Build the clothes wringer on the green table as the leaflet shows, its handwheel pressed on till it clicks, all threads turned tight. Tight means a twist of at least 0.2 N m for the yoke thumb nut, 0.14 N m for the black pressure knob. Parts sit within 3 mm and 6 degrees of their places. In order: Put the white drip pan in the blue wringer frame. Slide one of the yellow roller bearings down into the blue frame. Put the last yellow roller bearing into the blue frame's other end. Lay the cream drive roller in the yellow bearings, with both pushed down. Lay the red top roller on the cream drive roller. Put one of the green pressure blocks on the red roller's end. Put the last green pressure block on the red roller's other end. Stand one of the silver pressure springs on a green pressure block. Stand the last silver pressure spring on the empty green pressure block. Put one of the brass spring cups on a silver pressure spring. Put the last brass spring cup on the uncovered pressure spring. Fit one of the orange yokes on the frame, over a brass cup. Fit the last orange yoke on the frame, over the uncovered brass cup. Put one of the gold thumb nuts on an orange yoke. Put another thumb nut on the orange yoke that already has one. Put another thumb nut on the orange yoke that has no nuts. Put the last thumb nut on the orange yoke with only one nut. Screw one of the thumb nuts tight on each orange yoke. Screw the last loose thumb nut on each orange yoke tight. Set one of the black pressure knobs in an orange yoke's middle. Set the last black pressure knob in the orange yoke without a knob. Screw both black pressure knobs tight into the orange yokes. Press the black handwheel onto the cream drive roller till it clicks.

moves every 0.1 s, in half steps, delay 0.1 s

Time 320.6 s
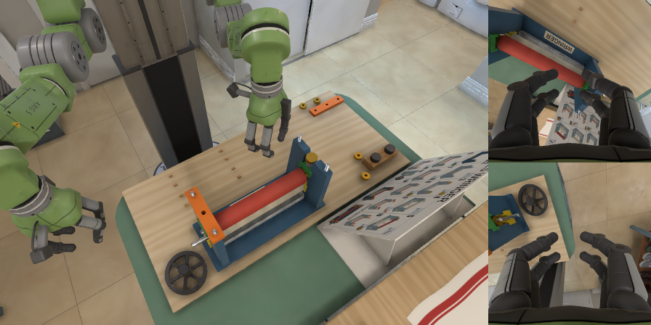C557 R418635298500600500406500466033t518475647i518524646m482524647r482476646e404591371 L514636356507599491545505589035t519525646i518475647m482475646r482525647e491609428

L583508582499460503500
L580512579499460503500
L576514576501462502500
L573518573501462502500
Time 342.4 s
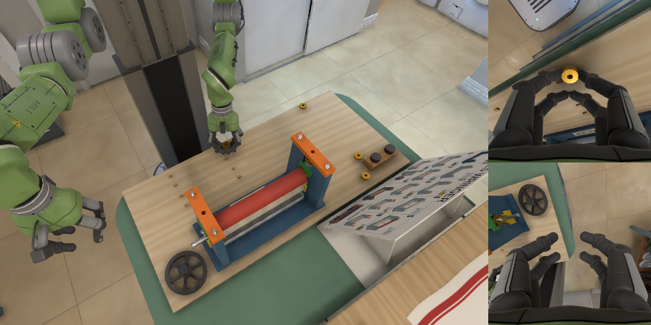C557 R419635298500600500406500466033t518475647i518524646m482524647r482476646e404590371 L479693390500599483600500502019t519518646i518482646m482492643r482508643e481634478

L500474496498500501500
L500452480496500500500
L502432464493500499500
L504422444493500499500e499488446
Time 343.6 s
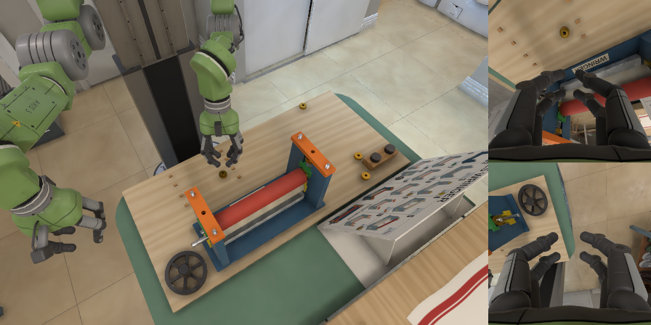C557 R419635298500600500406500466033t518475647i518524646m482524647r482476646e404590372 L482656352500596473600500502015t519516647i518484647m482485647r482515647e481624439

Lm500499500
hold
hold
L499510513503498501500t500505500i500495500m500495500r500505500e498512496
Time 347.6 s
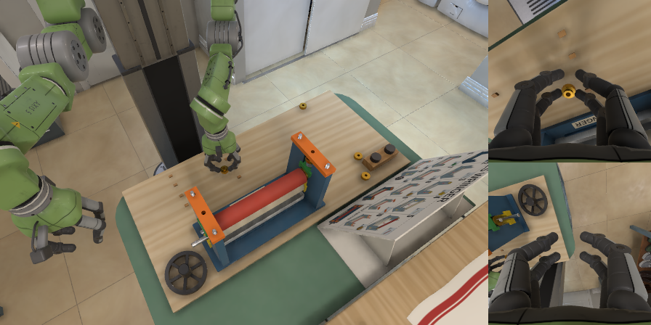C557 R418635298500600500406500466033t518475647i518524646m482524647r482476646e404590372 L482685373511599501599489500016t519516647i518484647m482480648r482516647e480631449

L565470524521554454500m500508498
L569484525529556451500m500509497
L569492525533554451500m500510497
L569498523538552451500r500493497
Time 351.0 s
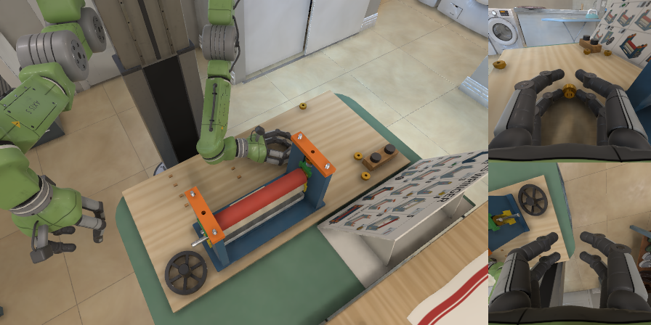C557 R418635298500600500406500466033t518475647i518524646m482524647r482476646e404590372 L531690388595525517518500402016t519516647i518484647m482483647r482517647e479630441

L506496504493500534500r500482493
L507496506494500535500
L506496504494500537500
L508498503492500538500m500517494
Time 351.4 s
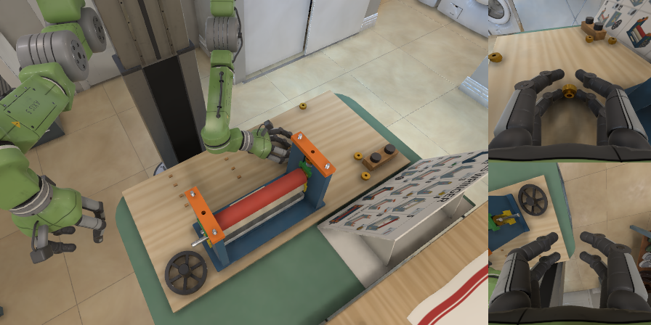C557 R419635298500600500406500466033t518475647i518524646m482524647r482476646e404590372 L532690389587547516518500402016t519516647i518484647m482483647r482517647e481628450

L508498503492500538500r500482493
L506498504492500538500
L506500504494500535500m500517493r500482493
L505500502493500534500
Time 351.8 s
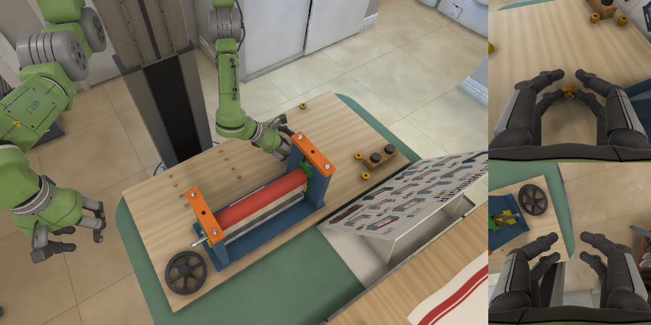C557 R419635298500600500406500466033t518475647i518524646m482524647r482476646e404590371 L533691389570570512518500402016t519516647i518484647m482483647r482517647e482626456

L503502501494500531500m500518493r500482493
L499502503496500521500r500481493
L496502502497500514500
L494502501
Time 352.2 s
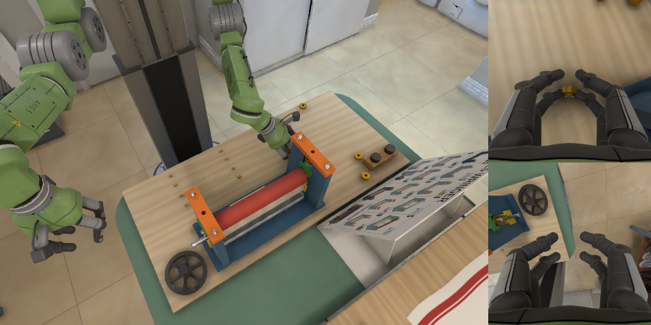C557 R419635298500600500406500466033t518475647i518524646m482524647r482476646e404590371 L533691389555583510517500402016t519516647i518484647m482483647r482517647e482625457

L494504502
L494504502m500518493
Lr500481492
hold
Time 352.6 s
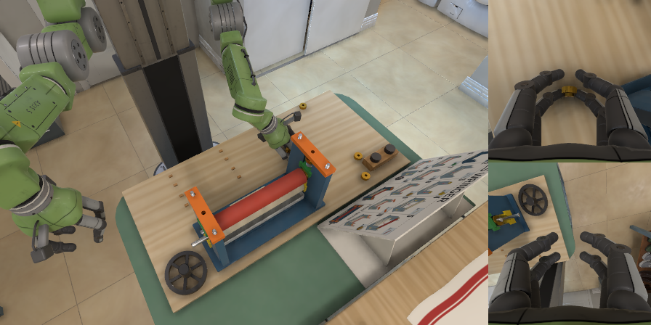C557 R419635298500600500406500466033t518475647i518524646m482524647r482476646e404590371 L533691388554584509517499402016t519516647i518484647m482483647r482517647e482625457

Lm500519493
L497504503501500502500
L500504504498500512500
L502506506496498526500
L502506506495498533500
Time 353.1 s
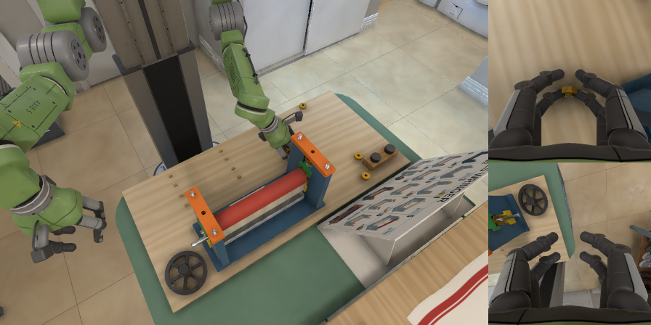C557 R419635298500600500406500466033t518475647i518524646m482524647r482476646e404590371 L533692388546588508517500402016t519516647i518484647m482483647r482516647e483624457

L502508506494500537500
L502508506492500538500
L502508504492500538500
L502508504494500537500m500519492
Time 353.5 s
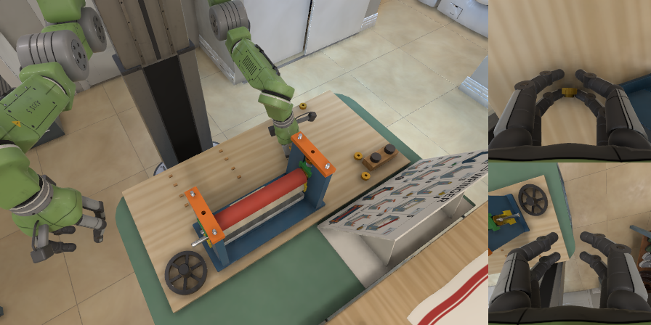C557 R419635298500600500406500466033t518475647i518524646m482524647r482476646e404590371 L533693388521598503517499402016t519516647i518484647m482483647r482516647e485623455

Re501502497 L502508504494500537500r500481492e524488479
L500506504494500531500
L499504503497500523500
L499496503498500512500m500519493
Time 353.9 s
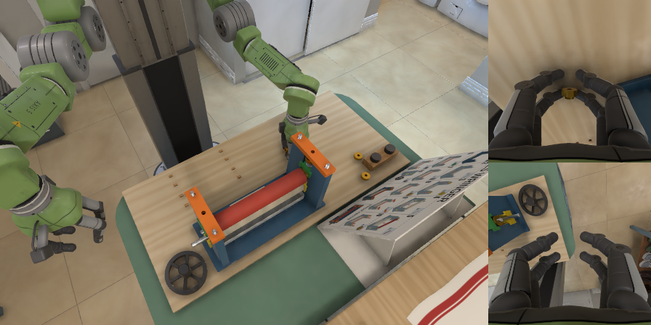C557 R419635298500600500406500466033t518475647i518524646m482524647r482476646e404591371 L533694388498600499517500401015t519515647i518484647m482484646r482516646e489621451

L497492503
L497484503502498488500
L496478502504500474500
L494480501506500465500
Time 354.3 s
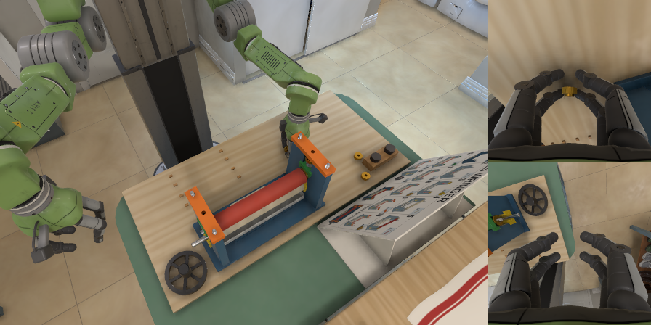C557 R419635298500600500406500466033t518475647i518524646m482524647r482476646e404591372 L532691389505600500517500402016t519516647i518484647m482484647r482516646e487621453

L494486501508500462500
L493492499508500462500m500520492
L493494499506500463500
L494496501506500463500
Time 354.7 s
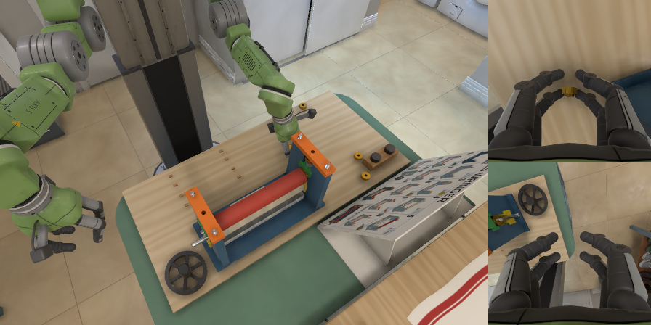C557 R418635298500600500406500466033t518475647i518524646m482524647r482476646e404591371 L532689388532595506518500402016t519516647i518484647m482484647r482516646e483622456

L494496501508500462500
L492498501508500462500
L492500501506500463500
L492502501506500463500
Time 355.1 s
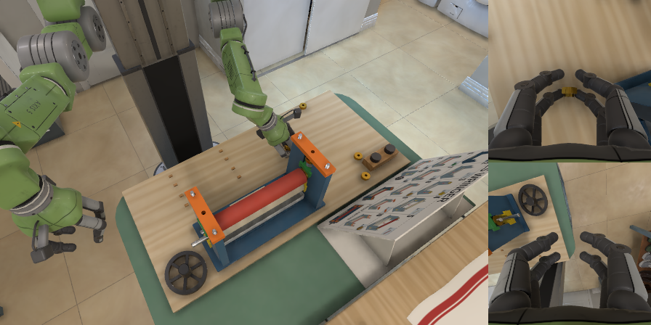C557 R419635298500600500406500466033t518475647i518524646m482524647r482476646e404591371 L531688388557582510518500402016t519516647i518484647m482484647r482516646e482623457

L491502499508500462500
L489502500508500462500r500480493
L492504501506500463500
L492506501506500463500
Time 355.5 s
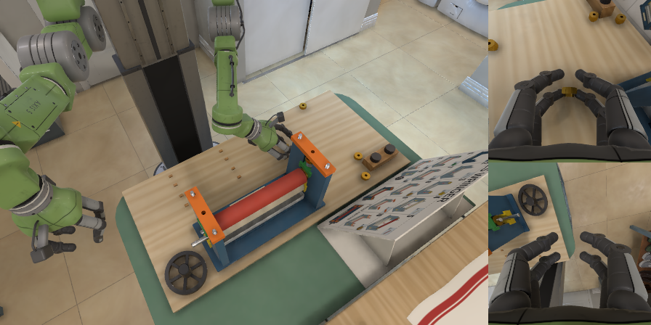C557 R419635298500600500406500466033t518475647i518524646m482524647r482476646e404591371 L530688388577562514518500402016t519516647i518484647m482484647r482516647e481626453

L492508501508500462500r500480492
L492508501508500462500
L494508501506500463500
L494508501506500463500
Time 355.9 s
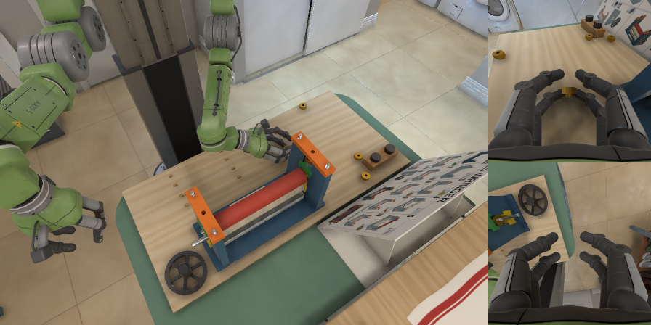C557 R419635298500600500406500466033t518475647i518524646m482524647r482476646e404591371 L528689388591537516517500402016t519516647i518484647m482484647r482516647e479629445

L492508501506500465500r500480491
L494504502504500479500
hold
L502500504m500520491
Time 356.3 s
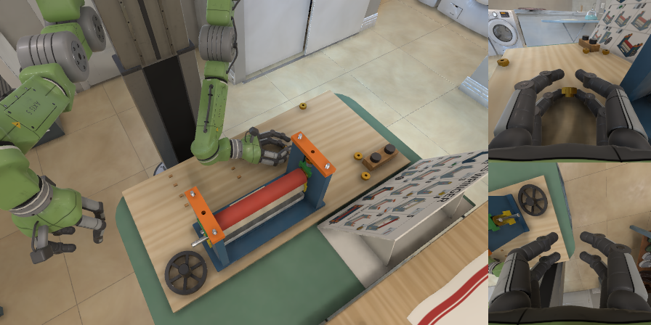C557 R418635298500600500406500466033t518475647i518524646m482524647r482476646e404591372 L527690387596521517517500401016t519516647i518484647m482484647r482516647e477630438

Lr500481491
hold
hold
L501502502
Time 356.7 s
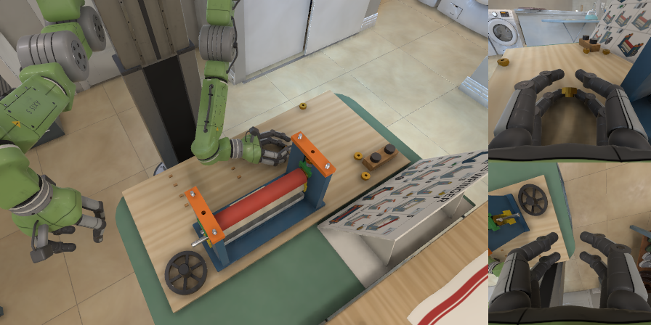C557 R419635298500600500406500466033t518475647i518524646m482524647r482476646e404591371 L528690388596521517517500402016t519516647i518484647m482484646r482516646e477630438

L498504501
hold
L499502503t500503500i500498500m500518492r500483492
Lt500508499i500492500m500511493r500489493
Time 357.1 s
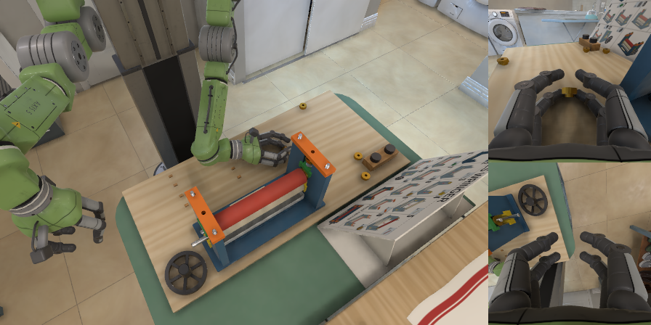C557 R418635298500600500406500466033t518475647i518524646m482524647r482476646e404591371 L527691387596521517517500402016t519516647i518484647m482484646r482516646e477630437

Lt500511499i500489500m500506494r500494494
Lt500509500m500504495r500496495
Lm500502497r500498497
Lm500500499r500499499
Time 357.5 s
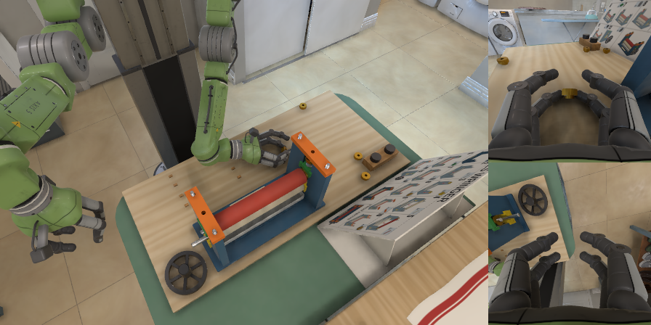C557 R419635298500600500406500466033t518475647i518524646m482524647r482476646e404591371 L527691388596521517517500402037t519527647i518473647m482483643r482518643e477630437

Lm500498500r500501500
Lm500497501r500503501
Lm500496502r500504502
Lm500494502r500506502
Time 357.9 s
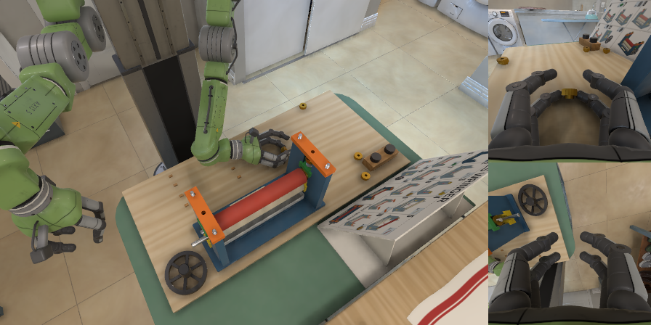C557 R418635298500600500406500466033t518475647i518524646m482524647r482476646e404591371 L527691388596521517517500402038t519527647i518473647m482480644r482520644e477630437

Lm500494503r500506503
L501498502m500494502r500506502
L501494502500500504500m500494502
Lm500495501r500503501
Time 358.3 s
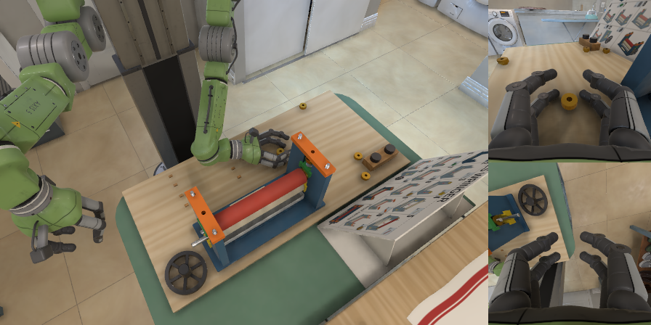C557 R418635298500600500406500466033t518475647i518524646m482524647r482476646e404591371 L527691387596522517517500402038t519527647i518473647m482474646r482526646e477630438

L502496504499500503500m500498500
hold
L501498502m500501500
hold
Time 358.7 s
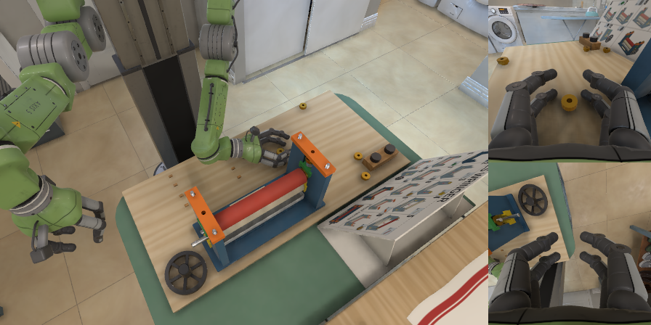C557 R418635298500600500406500466033t518475647i518524646m482524647r482476646e404591371 L527690387596524517517500402039t519527647i518473647m482472647r482528647e477630439

hold
L501490502499500503500
L499478503498500510500
L495474504492498532500
L493474503484498555500
L492476501481498567500
